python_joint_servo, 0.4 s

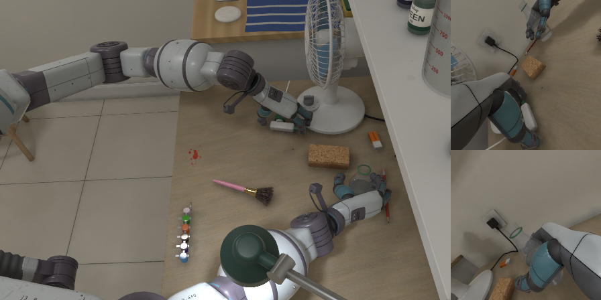R joints 122 16 -108 61 147 3 26, 1036 158 60, 13 92 -37, 99 -14 0, 60, tips 22 14 153, 30 94 154, 6 96 155. L joints 89 55 -44 98 46 -71 10, 861 400 30, 10 28 -96, -96 29 -1, 96, tips 22 0 154, 30 -116 155, 6 -116 154. Torso joints 257. Camera 771 -617 1062, -6 67 -74, 100 0 -7
right.servo_j([2.135, 0.275, -1.882, 1.068, 2.560, 0.053, 0.454])
right.gripper.move(0.060)
right.move_thumb(0.022, 0.014, 0.153)
right.move_index(0.030, 0.094, 0.154)
right.move_middle(0.006, 0.096, 0.155)
left.servo_j([1.545, 0.958, -0.772, 1.706, 0.810, -1.238, 0.173])
left.gripper.move(0.096)
left.move_thumb(0.022, 0.000, 0.154)
left.move_index(0.030, -0.116, 0.155)
left.move_middle(0.006, -0.116, 0.154)
torso.move(0.257)

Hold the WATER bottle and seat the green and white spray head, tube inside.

right.servo_j([2.136, 0.276, -1.883, 1.069, 2.560, 0.054, 0.454])
right.gripper.move(0.045)
right.move_thumb(0.022, 0.022, 0.153)
right.move_index(0.030, 0.086, 0.154)
right.move_middle(0.006, 0.087, 0.155)
left.move_middle(0.006, -0.117, 0.154)
